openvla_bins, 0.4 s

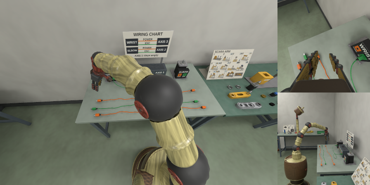R -319 -50 715, -40 45 80, 32 -75 58, 42. Camera 702, 0 -60 -80

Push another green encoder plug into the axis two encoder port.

111 160 123 131 92 84 81
